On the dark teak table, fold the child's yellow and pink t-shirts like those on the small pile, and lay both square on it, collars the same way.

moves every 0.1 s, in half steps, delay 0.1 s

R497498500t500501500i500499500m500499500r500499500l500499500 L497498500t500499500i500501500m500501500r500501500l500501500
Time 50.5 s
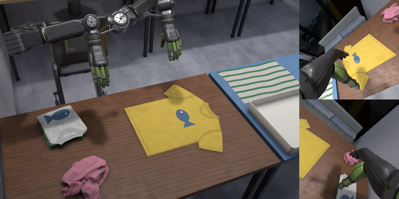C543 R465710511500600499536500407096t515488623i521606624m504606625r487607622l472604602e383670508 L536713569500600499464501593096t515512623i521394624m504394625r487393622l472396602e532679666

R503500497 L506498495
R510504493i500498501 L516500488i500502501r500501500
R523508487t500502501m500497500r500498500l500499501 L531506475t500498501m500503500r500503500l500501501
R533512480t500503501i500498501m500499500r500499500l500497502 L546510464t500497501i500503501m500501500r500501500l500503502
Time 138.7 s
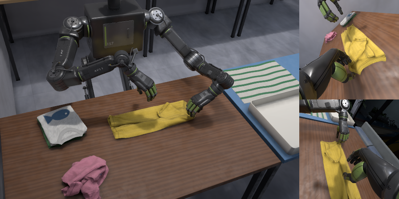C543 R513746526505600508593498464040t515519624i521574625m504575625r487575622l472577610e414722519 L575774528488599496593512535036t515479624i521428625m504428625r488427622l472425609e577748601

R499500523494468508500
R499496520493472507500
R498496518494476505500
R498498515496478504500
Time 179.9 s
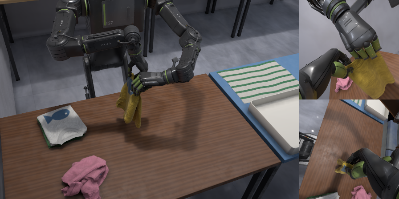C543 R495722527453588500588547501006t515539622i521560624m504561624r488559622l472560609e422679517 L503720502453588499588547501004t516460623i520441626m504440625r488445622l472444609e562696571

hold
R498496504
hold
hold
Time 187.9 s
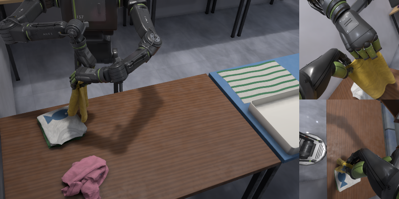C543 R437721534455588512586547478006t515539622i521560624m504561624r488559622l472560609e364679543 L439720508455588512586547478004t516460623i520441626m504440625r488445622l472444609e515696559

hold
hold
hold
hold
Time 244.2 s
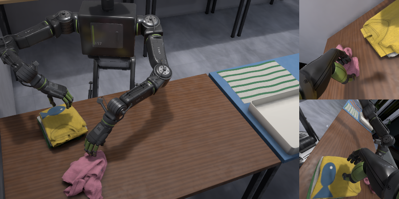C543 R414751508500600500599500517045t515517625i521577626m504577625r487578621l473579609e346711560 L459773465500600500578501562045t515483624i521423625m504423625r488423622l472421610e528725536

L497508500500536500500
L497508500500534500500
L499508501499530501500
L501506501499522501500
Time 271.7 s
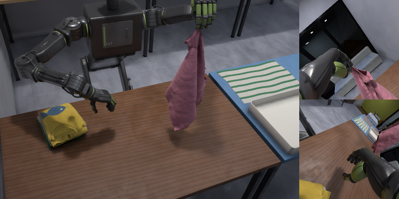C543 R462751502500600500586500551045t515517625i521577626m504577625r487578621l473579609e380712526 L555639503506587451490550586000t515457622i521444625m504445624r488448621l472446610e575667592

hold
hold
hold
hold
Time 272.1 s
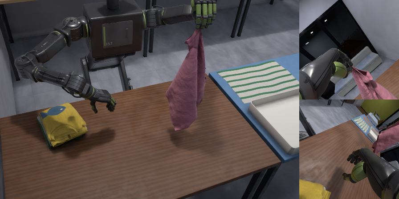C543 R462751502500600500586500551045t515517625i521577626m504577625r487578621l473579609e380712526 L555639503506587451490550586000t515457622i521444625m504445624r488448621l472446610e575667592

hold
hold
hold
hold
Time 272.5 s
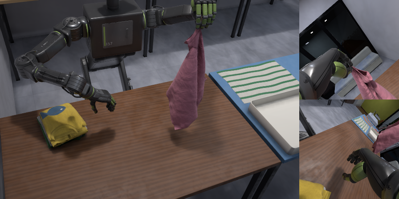C543 R462751502500600500586500551045t515517625i521577626m504577625r487578621l473579609e380712526 L555639503506587451490550586000t515457622i521444625m504445624r488448621l472446610e575667592

hold
R499498501501504499500
R499496501504510499500 L500498503500498500500
R501496501506516497500 L500498503500496500500
R501496501509522495500 L499496501500496500500
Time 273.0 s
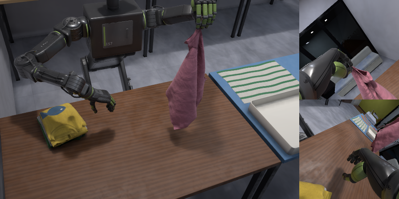C543 R462751502501600502588498547045t515517625i521577626m504577625r487578621l473579609e379712527 L555639503506587451489550586000t515457622i521444625m504445624r488448621l472446610e575667592

R500496500512526495500 L499496501500496500500
R500494500512528495500i500499500r500499500 L500498503500494500500
R504492502512528495500 L500498503499494499500
R504492502512530495500 L501496501499494499500
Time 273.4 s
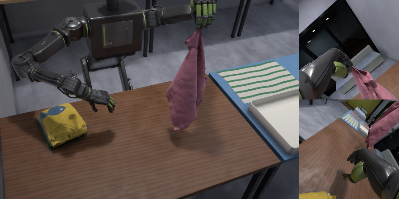C543 R463750502507599511596491525045t515517625i521577626m504577625r487577621l473579609e375713529 L555639503508587451486550586000t515457622i521444625m504445624r488448621l472446610e574666591

R504494502512530495500 L500496500500494500500
R503494503510528493500 L500498500500494500500
R506492503510528493500 L500498500500496500500
R507490502512528495500m500499500 L500496500500496500500
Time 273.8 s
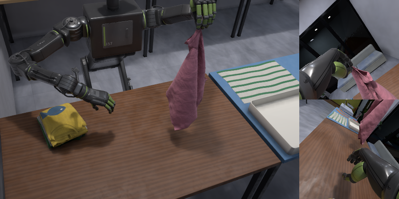C543 R464749502513598516599486505045t515517625i521576626m504577625r487577621l473579609e372713532 L555639503510587451483550585000t515457622i521444625m504445624r488448621l472446610e573666591

R508490503512528495500 L500496500500494500500
R507490505512528495500 L500498500500494500500
R507490505512530495500e487490509 L501498499499494501500
R508490503512530495500e487488509 L501498499499494501500
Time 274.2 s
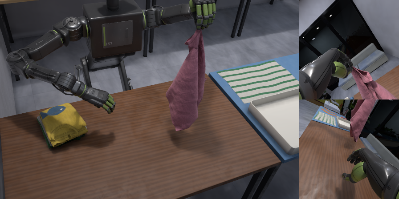C543 R466748503521596521597483482044t515517625i521576626m504576625r487577621l473579609e368713534 L555639502512587452479550584000t515457622i521444625m504445624r488448621l472446610e572665590

R510488502510528493500 L501498499500494500500
R513488505510528493500t500501500l500499500 L501498499500494500500
R511488506512528495500 L501498499500494500500
R511488506513528494500 L501496499499496499500
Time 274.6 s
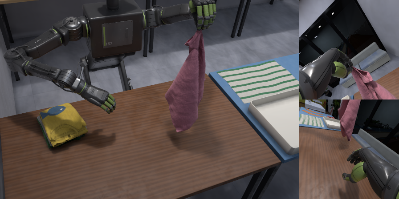C543 R468746503530593523589481459044t515517625i521576626m504576625r487577621l473579609e365711536 L556639501514587452475550583000t515457622i521444625m504445624r488448621l472446610e571664590

R513488505513528494500 L500496497499496499500
R514488506512530495500 L502498496500494500500
R514486506512530495500 L502498496500494500500
R514486506512528495500r500499500 L501498499500494500500
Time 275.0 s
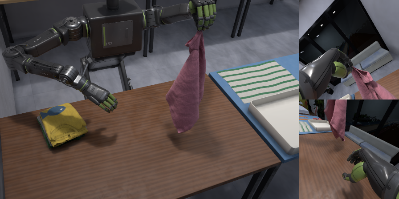C543 R472743504540588523575482437044t515518625i521576626m504576625r487577621l473579609e364709538 L556639499516587453472550582000t515457622i521444625m504445624r488448621l472446610e569663588

R515488508512528495500 L501496499500494500500
R517486506512528495500 L502496496500494500500
R517486506512528495500 L502498496500494500500
R518486508514530495500 L502498496499494501500
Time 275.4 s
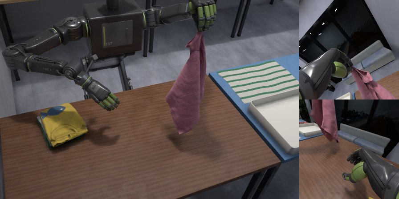C543 R476740505548585521560486421044t515518625i521576626m504576625r487576621l473579609e364709537 L556639498518587454468550581000t515457622i521444625m504445624r488448621l472446610e568662587

R518486508514530495500 L502498496497496500500
R518486508512530495500i500499500m500499500 L502498496499496499500
R518486508512528495500e515496487 L502498496500494500500
R518488508512528495500 L500496497500494500500
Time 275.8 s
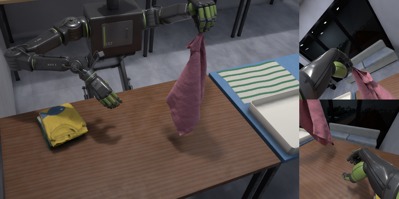C543 R479738506555581518542491410043t515518625i521576626m504576625r487576621l473579609e366709536 L556639496520586454466550579000t515457622i521444625m504445624r488448621l472446610e567662586

R518486508512530495500 L502498496500494500500
R519486509513530494500 L502498496500494500500
R521486508510528491500 L502498496500492500500
R522486510508526488500t500501500l500499500 L502498493500490500500
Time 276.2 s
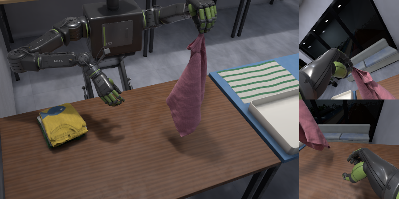C543 R484734507564576510518498402043t515518625i521575626m504575625r487576621l473579609e372709531 L557639495522587455461550577000t515457622i521444625m504445624r488448621l472446610e564661585

R526484511504522483500 L500498492500486500500
R531484513501520477500 L499496490499482499500
R535484514500520476500 L499496490499480499500
R539482516500520476500i500499500r500499500 L498498489500482500500
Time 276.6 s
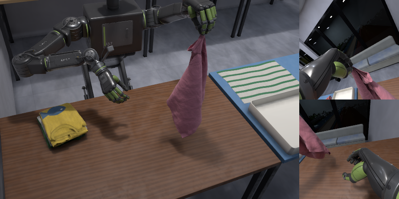C543 R491731509576565500502498400042t515518625i521575626m504575625r487576621l473578609e379713527 L557639492528587459452550572000t515457622i521444625m504445624r488448621l472446610e558659582

R545482516500518476500e552522477 L499498484500482500500
R547482516500518476500 L502498485499480499500
R547482516500518476500 L501496486499482499500
R540482515500516479500t500501500m500499500l500499500 L499496487500484500500
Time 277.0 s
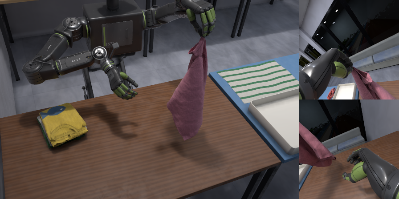C543 R501726511586550489488499401041t515518625i521575626m504575625r488575621l473578609e392719522 L557639488534586463442550564000t515457622i521444625m504445624r488448621l472446610e549657578

R531486513499514484500 L498496491500488500500
R521490511501510489500 L499498496499492499500
R511494506500504494500
hold
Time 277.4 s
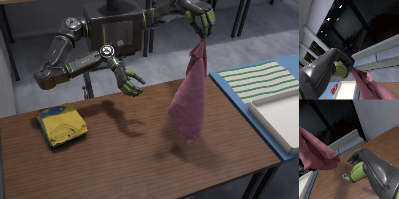C543 R506724513589543482480500402040t515519625i521575626m504574625r488575621l473577609e399722521 L557639486536586465438550561000t515457622i521444625m504445624r488448621l472446610e544656576

hold
hold
hold
hold
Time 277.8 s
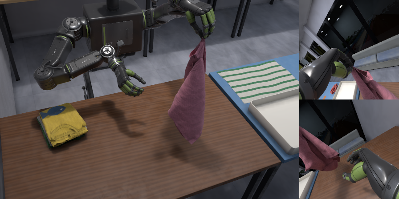C543 R507724513589542482480500402040t515519625i521575626m504574625r488575621l473577609e400723521 L557639486536586465438550561000t515457622i521444625m504445624r488448621l472446610e544656576

hold
L498498504
hold
hold
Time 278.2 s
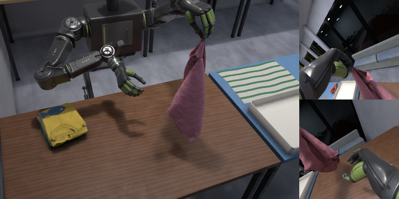C543 R507724513589543482480500402040t515519625i521575626m504574625r488575621l473577609e400722521 L557639486536586465438550561000t515457622i521444625m504445624r488448621l472446610e544656576

L500498503
hold
hold
hold
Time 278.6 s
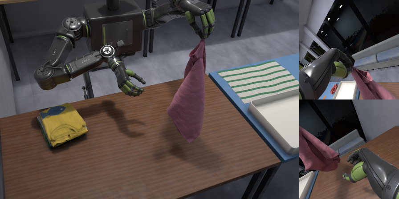C543 R507724513589543482480500402040t515519625i521575626m504574625r488575621l473577609e400722521 L557639486536586465438550561000t515457622i521444625m504445624r488448621l472446610e544656576

hold
hold
hold
hold
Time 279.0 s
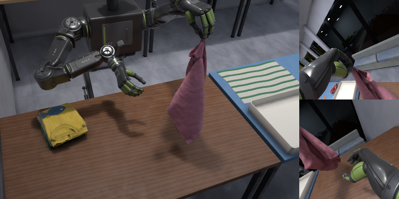C543 R507724513589543482480500402040t515519625i521575626m504574625r488575621l473577609e400722521 L557639486536586465438550561000t515457622i521444625m504445624r488448621l472446610e544656576

hold
hold
hold
hold
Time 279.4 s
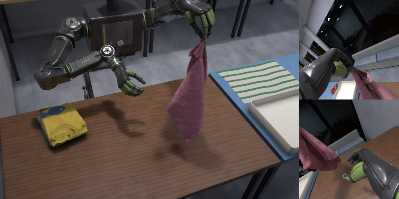C543 R507724513589543482480500402040t515519625i521575626m504574625r488575621l473577609e400722521 L557639486536586465438550561000t515457622i521444625m504445624r488448621l472446610e544656576

hold
hold
hold
hold
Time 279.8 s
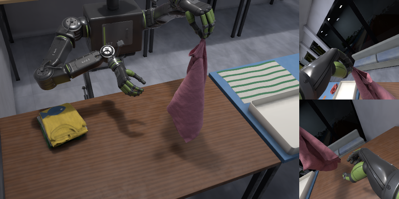C543 R507724513589543482480500402040t515519625i521575626m504574625r488575621l473577609e400722521 L557639486536586465438550561000t515457622i521444625m504445624r488448621l472446610e544656576

hold
hold
hold
hold
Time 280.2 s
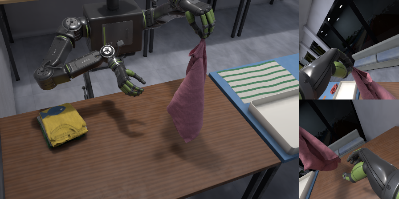C543 R507724513589543482480500402040t515519625i521575626m504574625r488575621l473577609e400722521 L557639486536586465438550561000t515457622i521444625m504445624r488448621l472446610e544656576

hold
hold
hold
hold
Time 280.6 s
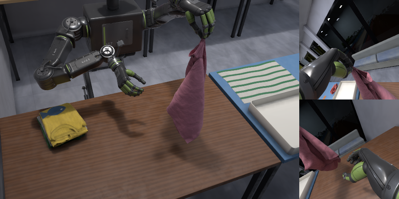C543 R507724513589543482480500402040t515519625i521575626m504574625r488575621l473577609e400722521 L557639486536586465438550561000t515457622i521444625m504445624r488448621l472446610e544656576

hold
hold
hold
hold
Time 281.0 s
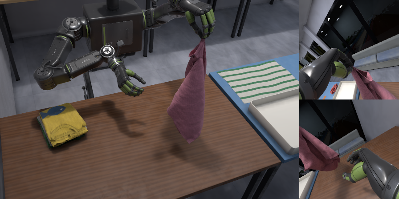C543 R507724513589543482480500402040t515519625i521575626m504574625r488575621l473577609e400722521 L557639486536586465438550561000t515457622i521444625m504445624r488448621l472446610e544656576

hold
hold
hold
hold
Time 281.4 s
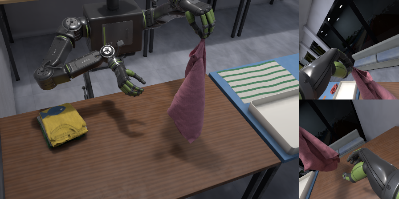C543 R507724513589543482480500402040t515519625i521575626m504574625r488575621l473577609e400722521 L557639486536586465438550561000t515457622i521444625m504445624r488448621l472446610e544656576

hold
hold
hold
hold
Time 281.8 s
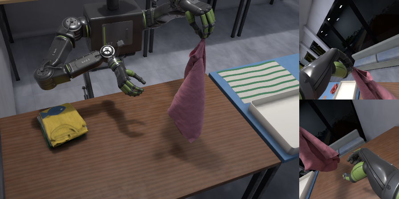C543 R507724513589543482480500402040t515519625i521575626m504574625r488575621l473577609e400722521 L557639486536586465438550561000t515457622i521444625m504445624r488448621l472446610e544656576

hold
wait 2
R500500500499502499500t500499500m500501500l500501500 L497498503500498500500
R499500499497506497500t500498500i500502500m500502500r500502500l500502500 L493500504499496499500
R497502497499510496500 L486502505497496497500
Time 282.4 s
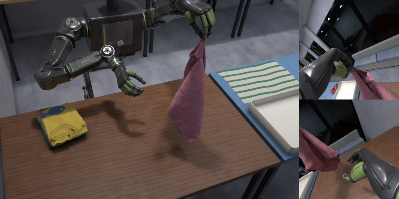C543 R507724512589542481479500402041t515519625i521575626m504575625r488575621l473577609e400723521 L556639486537586465438551560000t515457622i521444625m504445624r488448621l472446610e543656576

R499502496499512496500t500497500i500503500m500503500r500503500l499503500 L481504503496494496500
R499500493497514494500e516506499 L479506503495492494500
R498500491497516494500t500497500i500503500m500503500r500503500l500503500 L476506503495492494500
R499500493498518491500l500502500e524524503 L476506503495492494500
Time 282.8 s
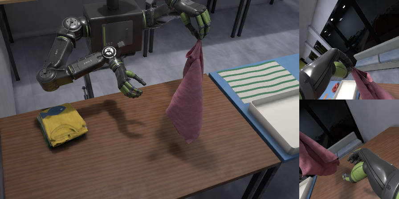C543 R506724510588538472470499405046t515516625i521577626m504578625r487578621l472580609e404725521 L552640486542584464437555555000t515457622i521444625m504445624r488448621l472446610e543657575

R500502494498518491500t500496500i500504500m500503500r500504500l500503500e529542508 L476508503495492494500
R502502493497518494500e532548511 L476508503493492493500
R502502493497518494500t500497500i500503500m500503500r500503500l500503500e532548514 L477506505493492493500
R503502494496516493500e532544517 L479506503495490494500
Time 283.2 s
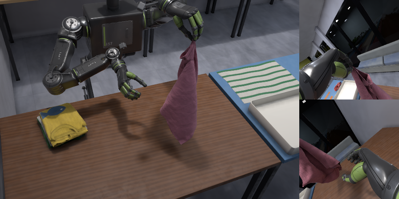C543 R506725508586533461459500409053t515513625i521581626m504581625r487582621l472583609e409732522 L548642486547580463437560549000t515457622i521444625m504445624r488448621l472446610e541658574

R505500493496516493500t500498500i500502500m500503500r500502500l500502500e533544519 L477506502495490494500
R505500493495518494500m500502500e537542520 L477508502496490493500
R506502495496518496500t500498500i500502500m500502500r500502500l500502500e539540522 L477508502496490493500
R507500493497518494500t500498500l500501500e537538523 L477506502496490493500
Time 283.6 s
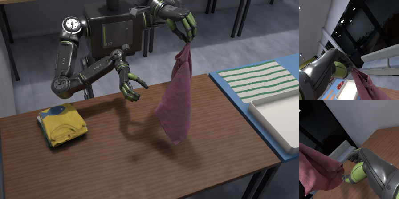C543 R507726506581528448446499416058t515511625i521583626m504584625r487584621l472586609e418744527 L543644486555576464437565542000t515457622i521444625m504445624r488448621l472446610e536659572

R507502493496518493500t500498500i500502500m500502500r500502500l500501500e534536523 L479506503496490496500
R506500495495516494500l500501500e532528520 L479506503496490496500
R506500495496514496500t500499500e526522517 L481506503497492494500
R506500497497510497500t500499500e522516515 L487504504497494494500
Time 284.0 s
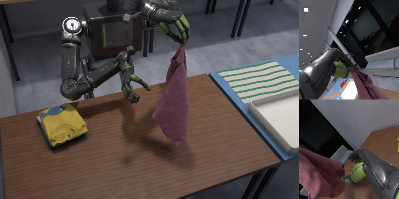C543 R508726504575523438436500423062t515509625i521585626m504586625r487586621l472588609e425750532 L538646486560572467437569535000t515457622i521444625m504445624r488448621l472446610e531660570

R504500499497508497500 L491502502497496497500
L496500501499498499500
Re504506504
hold
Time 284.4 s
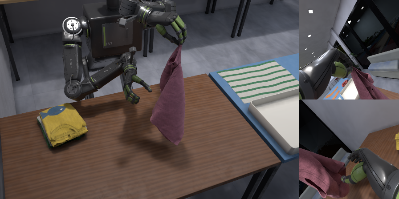C543 R508726503572521434433500426062t515508625i521585626m504586625r487586621l472588609e427752533 L537647486563571467437571532000t515457622i521444625m504445624r488448621l472446610e529661569

hold
hold
hold
hold
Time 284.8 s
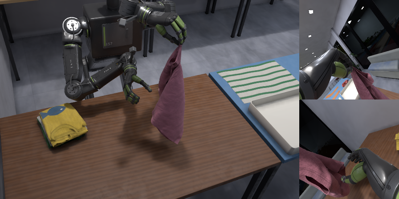C543 R508726503572521434433500426062t515508625i521585626m504586625r487586621l472588609e427752534 L537647486563571467437571532000t515457622i521444625m504445624r488448621l472446610e529661569

R500498503
hold
hold
hold
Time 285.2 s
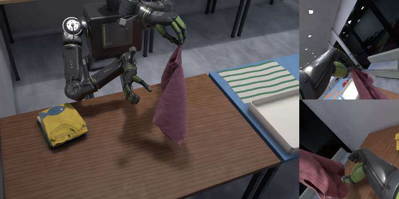C543 R508726503572521434433500426062t515508625i521585626m504586625r487586621l472588609e427752534 L537647486563571467437571533000t515457622i521444625m504445624r488448621l472446610e529661569

hold
hold
hold
hold
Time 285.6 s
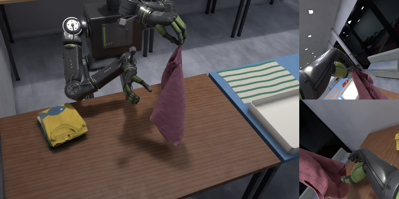C543 R508726503572521434433500426062t515508625i521585626m504586625r487586621l472588609e427752534 L537647486563571467437571533000t515457622i521444625m504445624r488448621l472446610e529661569

hold
hold
hold
hold
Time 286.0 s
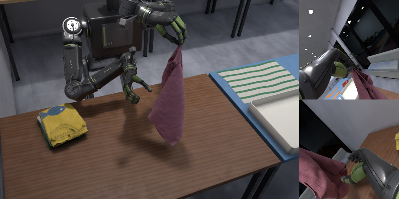C543 R508726503572521434433500426062t515508625i521585626m504586625r487586621l472588609e427752534 L537647486563571467437571533000t515457622i521444625m504445624r488448621l472446610e529661569

hold
hold
hold
hold
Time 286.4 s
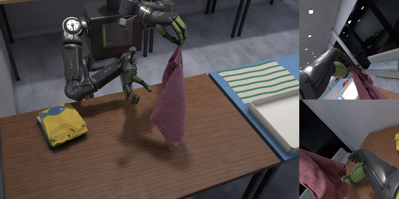C543 R508726503572521434433500426062t515508625i521585626m504586625r487586621l472588609e427752534 L537647486563571467437571533000t515457622i521444625m504445624r488448621l472446610e529661569

hold
hold
hold
hold
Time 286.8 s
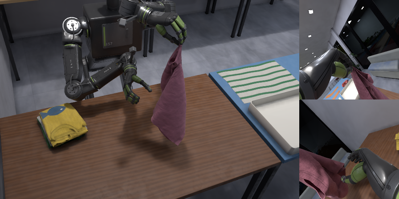C543 R508726503572521434433500426062t515508625i521585626m504586625r487586621l472588609e427752534 L537647486563571467437571533000t515457622i521444625m504445624r488448621l472446610e529661569

hold
hold
hold
hold
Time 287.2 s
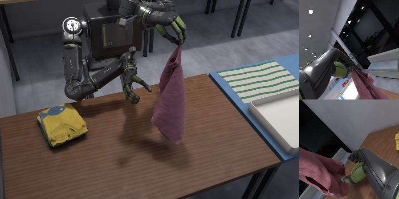C543 R508726503572521434433500426062t515508625i521585626m504586625r487586621l472588609e427752534 L537647486563571467437571533000t515457622i521444625m504445624r488448621l472446610e529661569

hold
hold
hold
hold
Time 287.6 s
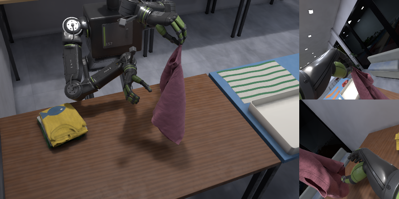C543 R508726503572521434433500426062t515508625i521585626m504586625r487586621l472588609e427752534 L537647486563571467437571533000t515457622i521444625m504445624r488448621l472446610e529661569

hold
hold
hold
hold
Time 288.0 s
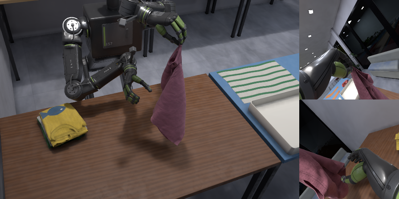C543 R508726503572521434433500426062t515508625i521585626m504586625r487586621l472588609e427752534 L537647486563571467437571533000t515457622i521444625m504445624r488448621l472446610e529661569

hold
hold
hold
hold
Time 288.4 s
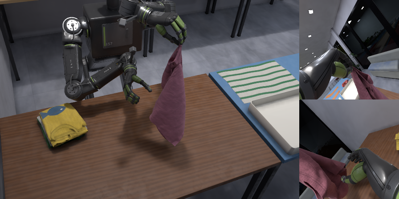C543 R508726503572521434433500426062t515508625i521585626m504586625r487586621l472588609e427752534 L537647486563571467437571533000t515457622i521444625m504445624r488448621l472446610e529661569

hold
hold
R503498500501502499500t500499500i500501500m500501500r500501500l500501500
R507498496503506497500t500498500i500503500m500502500r500502500l500502500
R512498492504510496500r500502500
